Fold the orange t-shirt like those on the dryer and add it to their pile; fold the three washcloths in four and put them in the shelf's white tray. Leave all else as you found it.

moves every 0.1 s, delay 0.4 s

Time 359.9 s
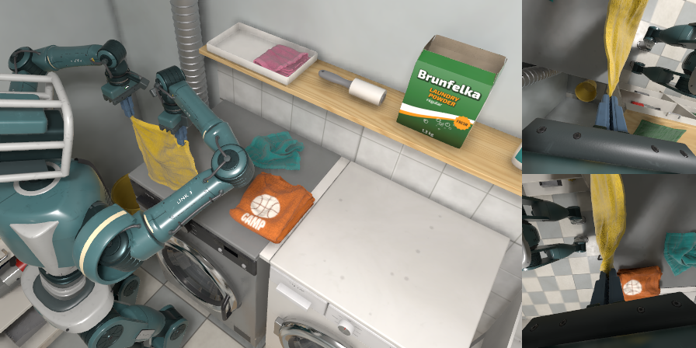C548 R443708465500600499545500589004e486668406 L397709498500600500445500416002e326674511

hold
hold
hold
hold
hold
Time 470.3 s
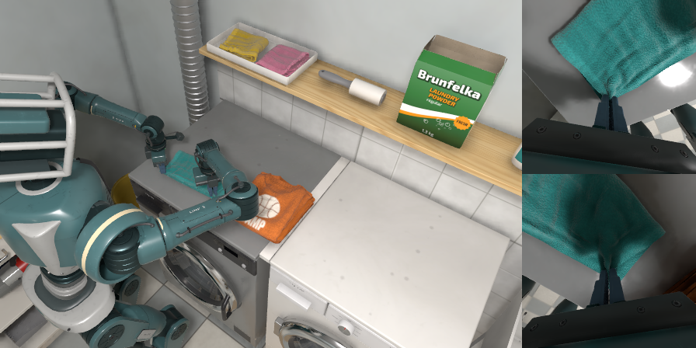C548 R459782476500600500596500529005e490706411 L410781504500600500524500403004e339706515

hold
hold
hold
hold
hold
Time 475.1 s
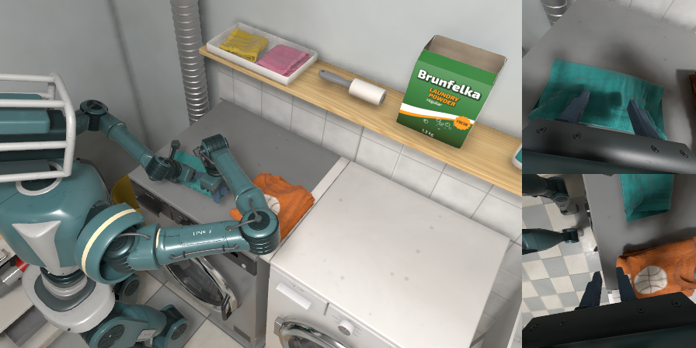C548 R471747445501600500551500586027e502689377 L441773498535571561587500451068e362718507

L503510505
L503511505
L503511505501501500500
L503508504
L502505503e501499500
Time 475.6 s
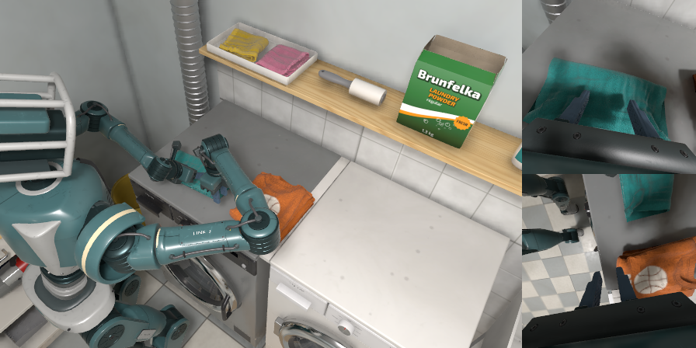C548 R471747445501600500552500586027e502689377 L441776499535571561587500451068e362719507

L501503501e501498500
hold
hold
hold
hold
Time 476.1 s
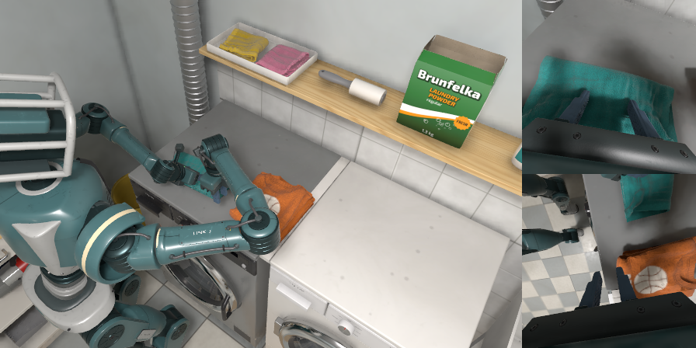C548 R471747445501600500552500586027e502689377 L443780501535570562586500450068e363721506

L500502500
L500503500
L500504500
L500504500
L500504500
L500504500
L500503500499500500500
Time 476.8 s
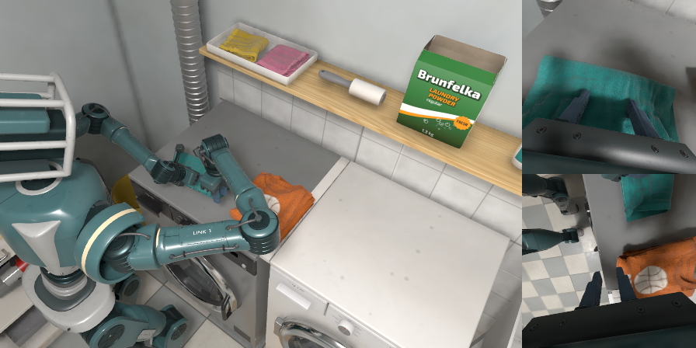C548 R471747445501600500552500586027e502689377 L443781501535570562587500450068e363721506

hold
L500504500
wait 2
L500503500499500500497
L500503500499500500508
L500504500499500500497
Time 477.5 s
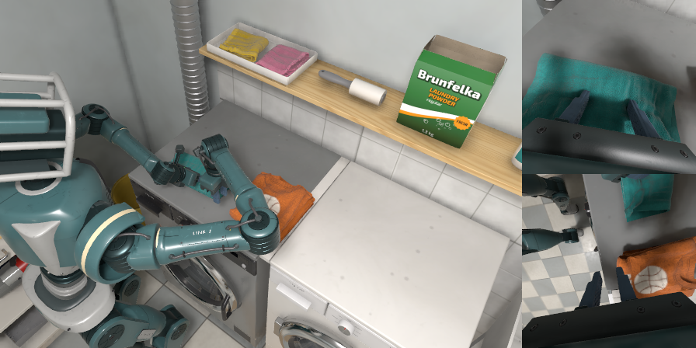C548 R470747445501600500552500586027e502689377 L443782501536570562587500450068e363721506

hold
L499503500499500500497
hold
L500503500500500500497
hold
L500504500499500501497
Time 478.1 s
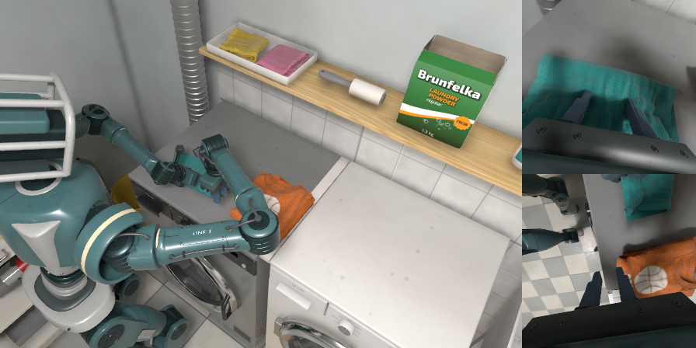C548 R470747444501600500552500586027e502689377 L443782501536570562587500450063e363721506

hold
L500503500499500500497
hold
L499503500499500500497
hold
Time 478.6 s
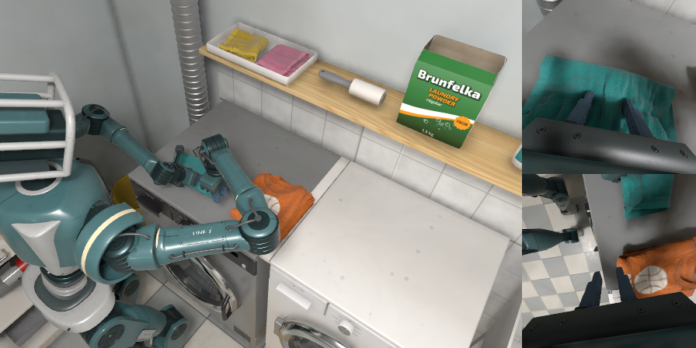C548 R470747444501600500552500586027e502689377 L443782501536570562587500450054e363722506

L500504500499500500497
hold
L500503500499500501497
hold
L500503500500500500497
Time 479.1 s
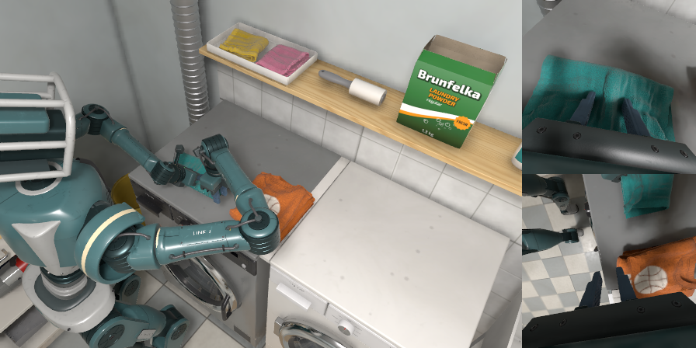C548 R470747445501600500552500586027e502689377 L443781501536570562587500450049e362722506

hold
L499504500499500500497
hold
L500503500499500501497
hold
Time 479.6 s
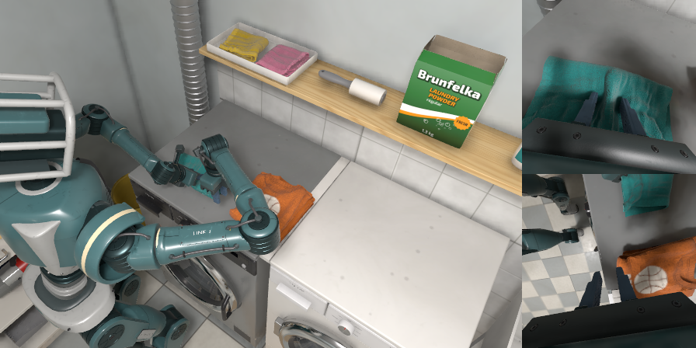C548 R470747444501600500552500586027e502689377 L443781501536570562587500450040e363722506

L500504500499500500497
hold
L499503500500500500497
hold
L500504500499500501497
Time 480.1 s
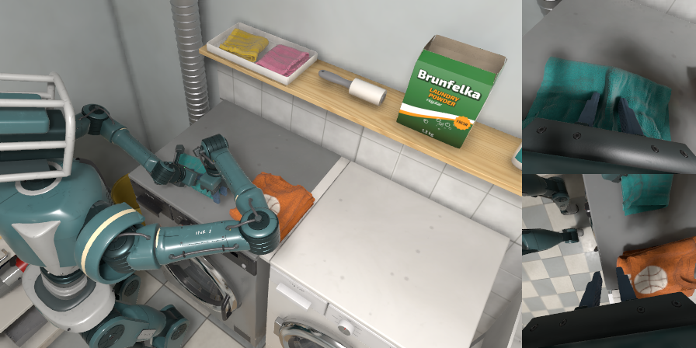C548 R470747444501600500552500586027e502689377 L443782501535570562587500450035e363722506

hold
L499503500499500500497
hold
L500504500499501501497
hold
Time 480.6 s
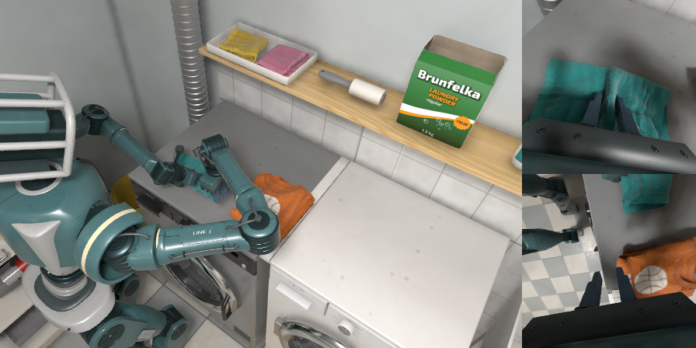C548 R470747444501600500552500586027e502689377 L443782501536570562587500450026e363722506

L499504500500500501497
L499503500
L499504500499500500497
hold
L500504500499500501497
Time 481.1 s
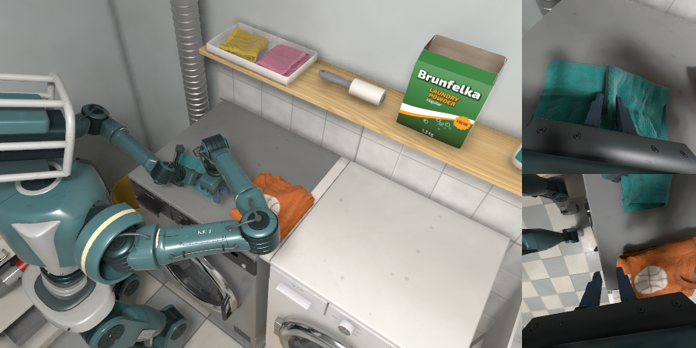C548 R470747444501600500552500586027e502689377 L443782501536570562586500450021e362722506

hold
L499503500
hold
L499504500499500500497
L499504500500500500496
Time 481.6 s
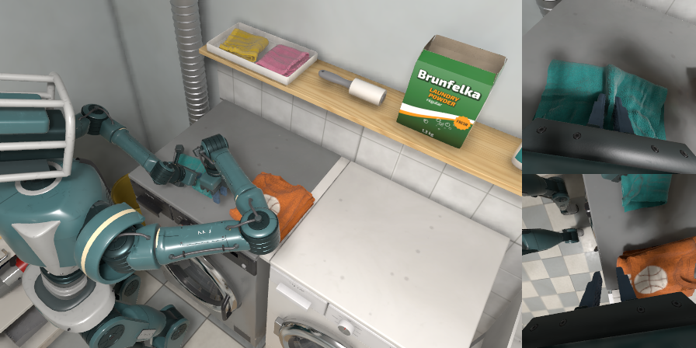C548 R470747444501600500552500586027e502689377 L443781501536570562587500450015e362722506

hold
L500503500499500501500
hold
L499504500
hold
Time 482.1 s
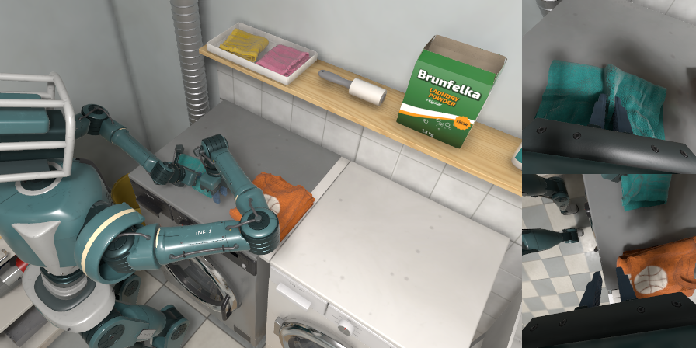C548 R470747444501600500552500586027e502689377 L443781501536570562587500450013e362722506

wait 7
L500503500
hold
L499504500
hold
L499503500
hold
hold
L499504500
hold
hold
L500498500500500500496
L499494500499500501500
L500488501
L500481501500500501497
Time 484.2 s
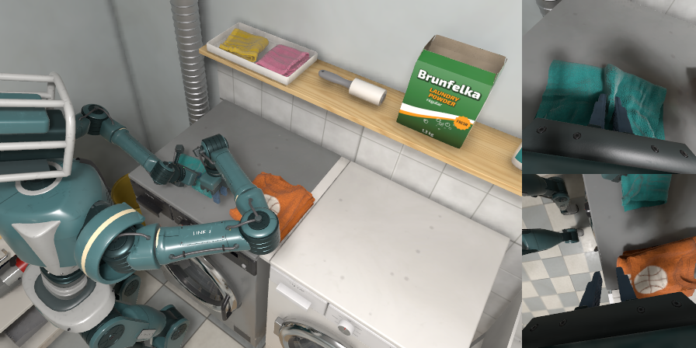C548 R470747444501600500552500586027e502689377 L443781501536570562586500450013e362722506

L500473500
L500468501500500501497
L500466502499500501497
L500465504500500500497
L500464505500501500500e496478506
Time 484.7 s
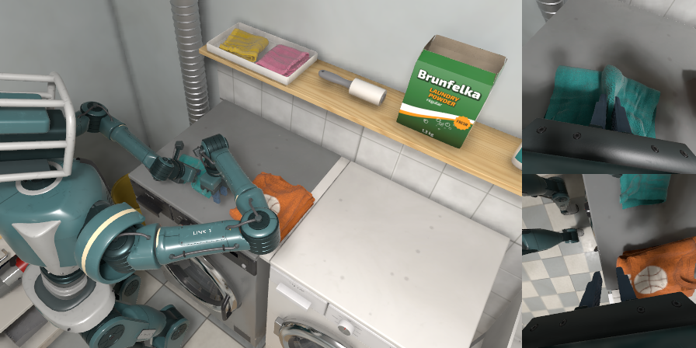C548 R471747445501600500552500586027e502689377 L443776501535571561586500450010e362719507

L500465506500502500497
L499465508
L498466509500501500500
L499466510500502500500
L499465511
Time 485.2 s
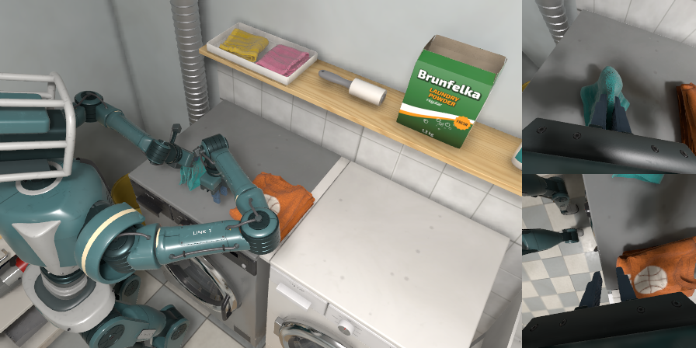C548 R471747445501600500552500586027e502689377 L443758503536571560586500449010e360709510

L498466512500502501500
L497467513
L496468515501501500500e488481503
L495469516501501500500
L494470518500501500500
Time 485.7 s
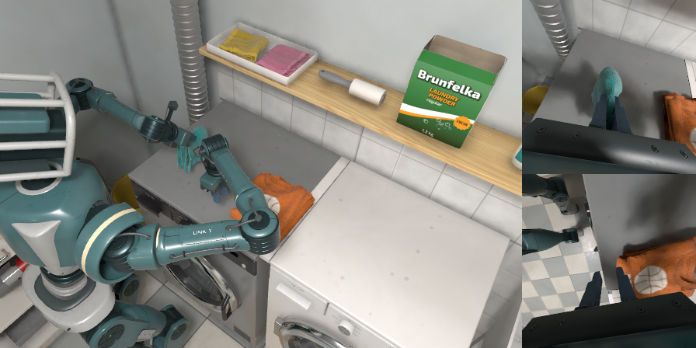C548 R471747445501600500552500586027e502689377 L442739508538571559584500447010e356700512

L494471519500502500500
L493472521
L493472521
L493472521500501500500
L492472522
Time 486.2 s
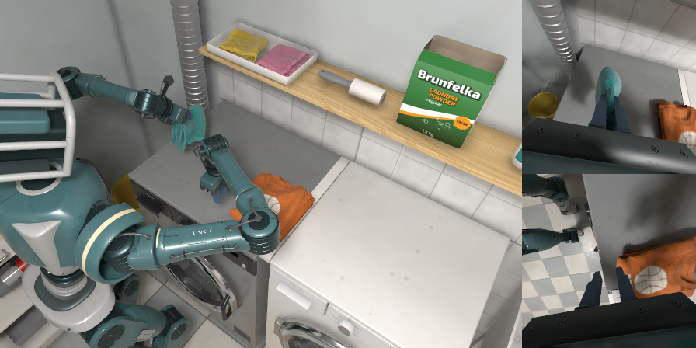C548 R471747445501600500552500586027e502689377 L439721516539571558583500445010e350691514

L492472522501502500500
L493473522
L494472522500501500500
L495472521500501500500
L495471521
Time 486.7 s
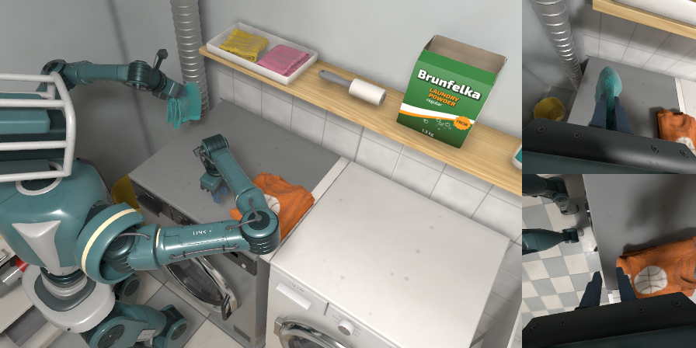C548 R471747445501600500552500586027e502689377 L436707526539572558582500443010e343685514

L495471521
L495471520
L495471520
L497470520
L499471521
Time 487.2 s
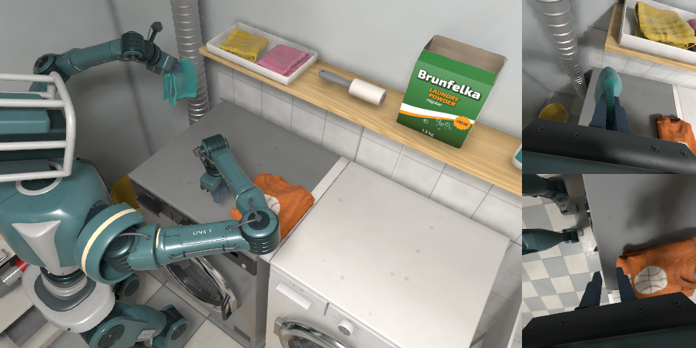C548 R471747445501600500552500586027e502689377 L432690540541571557581500442010e340680513

L504473522
L509476523
L514480524
L517485525
L516489523
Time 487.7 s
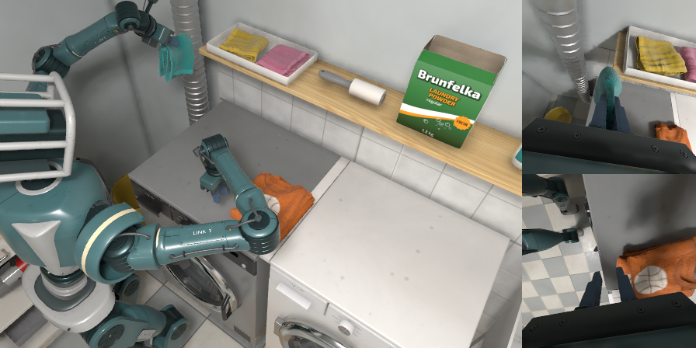C548 R471747445501600500552500586027e502689377 L430674551541572557581500442010e343673511

L513493518
L510495513
L507497509
L503499505
hold
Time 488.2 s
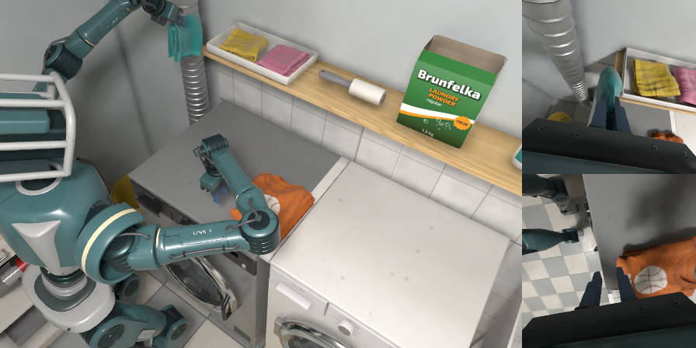C548 R471747445501600500552500586027e502689377 L436665564540572557581500441010e358666505

L500500500
hold
hold
hold
hold
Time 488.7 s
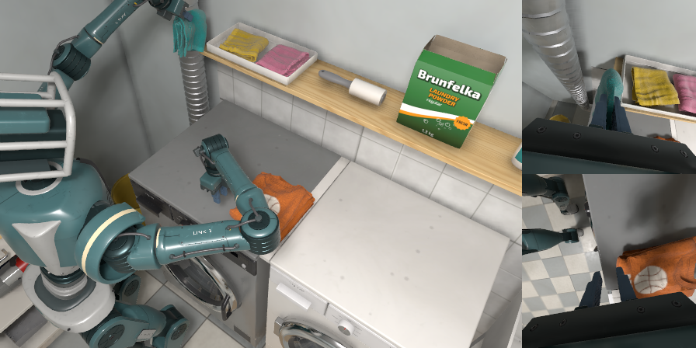C548 R471747445501600500552500586027e502689377 L439664568541572557581501442010e364664501

hold
L500500500500501500500
hold
hold
hold
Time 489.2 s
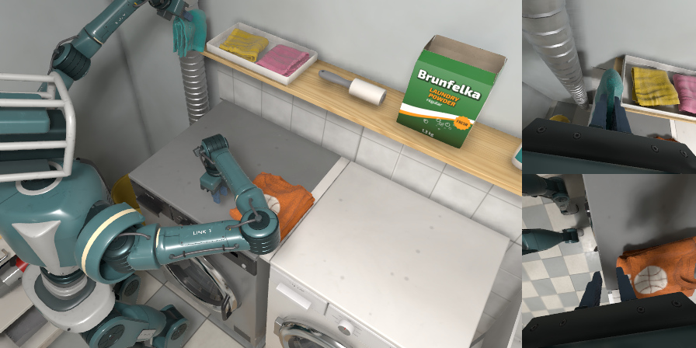C548 R471747445501600500552500586027e502689377 L439664568541571557581500442010e364664501

hold
hold
hold
hold
hold
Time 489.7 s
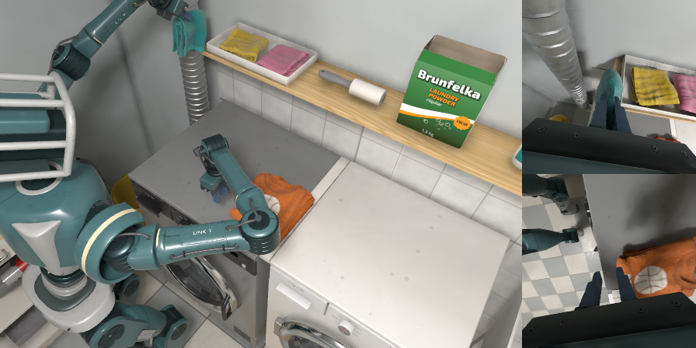C548 R471747445501600500552500586027e502689377 L439664568541571557581500441010e364664501

L499500500
L497500501500500500500 B500500498
L496500502 B500500497
L495500502500499500500 B500500496
L493500502 B500500495
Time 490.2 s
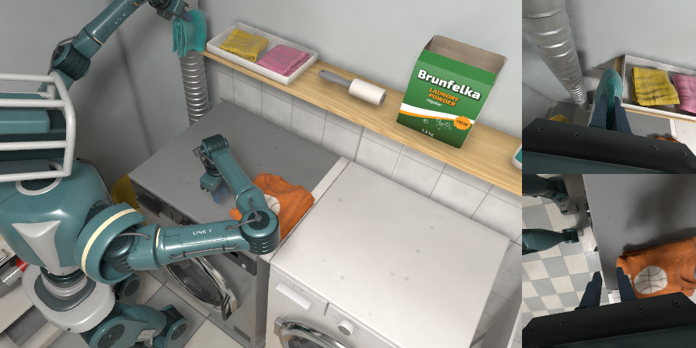C548 R471747445501600500552500586027e502689377 L439664568541571557581500441010e364664501

L491500503500499500500 B500500493
L490500504500499500500 B500499492
L489500505500499500500 B500499491
L487500505500498500500 B500500490
L485500505500498500500 B500500488
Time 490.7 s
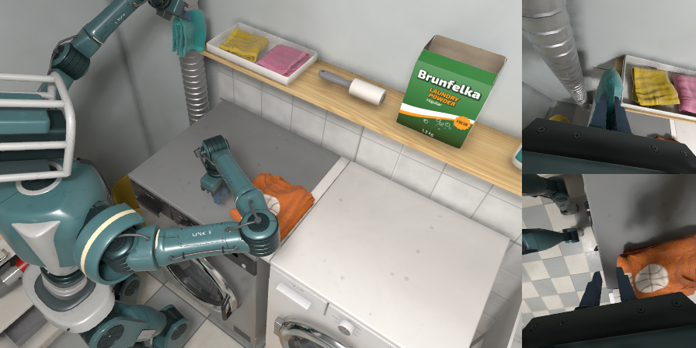C548 R471747443501600500553500585027e502689375 L439664568541571557581500442010e363664503

L483500506500498500500 B501499487
L483500506500498500500 B501499487
L482500507500497501500 B500500486
L480500508500497501500 B500500484
L478499507500497500500 B500499483
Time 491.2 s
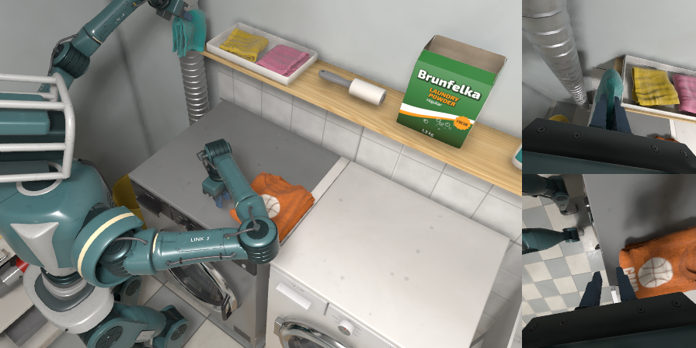C548 R473747440501600500556500583027e502689370 L439664568541571557581500441010e362665506

L478500508500497500500 B500499483
L478500508500497500500 B500499482
L475500509500497500500 B501499481
L474500509500496500500 B501499480
L474500509500496500500 B500499480
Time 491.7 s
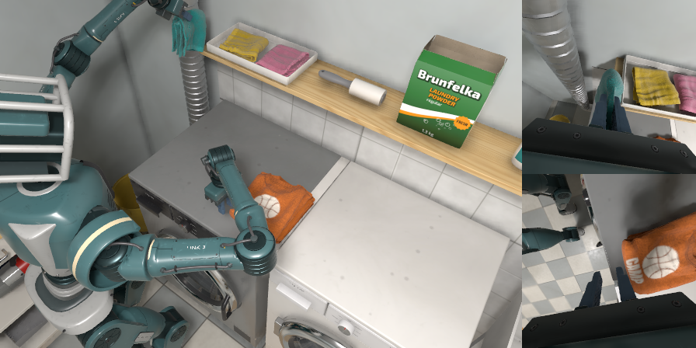C548 R476747434501600500560500580027e500689363 L439663568541572557581500442010e361666510

L473500510500496500500 B500499479
L472499510500496500500 B500499478
L471500510500496500500 B500500477
L471500510500496500500 B501500477
L469500511500496500500 B501499477
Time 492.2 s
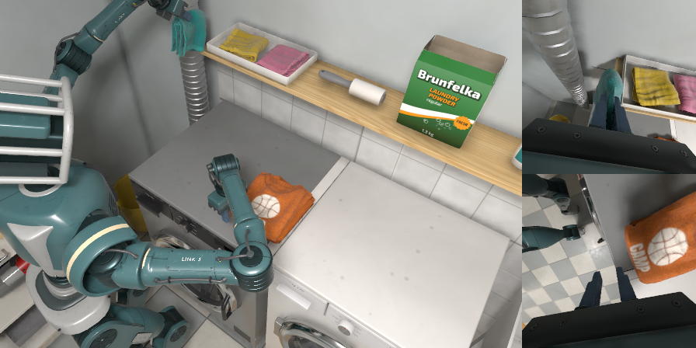C548 R479747426500600500566500575027e498689353 L439664568541571557581500442010e360668514

L470500511500496501500 B500499477
L470500511500495501500 B500499476
L468500511500495500500 B500499475
L469500512500495500500 B501499475
L469500511500495500500 B501499475
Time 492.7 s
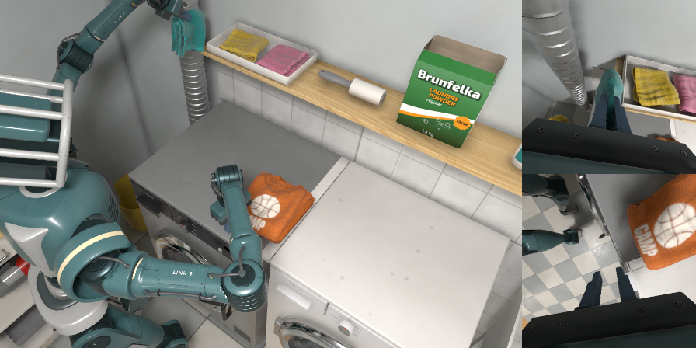C548 R482747417501600500572500569027e495689343 L438664569541571557581500442010e360670518

L469500511500496500500 B500499476
L468500511500496500500e476501502 B500499476
L468499511500495500500e479503502 B500499475
L469500511500495500500e480504502 B501499475
L469501511500495501500e481505502 B501499475
